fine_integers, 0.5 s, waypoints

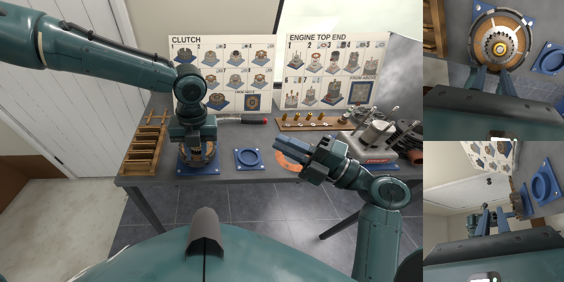R 390 -182 136, 65 76 1, 0 1 -100, 16. L 407 31 75, -2 -1 -100, 1 -100 1, 30. Base. Camera 110 -2 433, 70 -2 -72, -3 -100 0
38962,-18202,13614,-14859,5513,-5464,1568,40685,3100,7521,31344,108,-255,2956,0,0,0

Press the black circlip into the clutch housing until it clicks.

38953,-18174,13598,-14859,5514,-5462,1568,40752,3105,7606,31341,122,-243,4483,-13,-14,-2
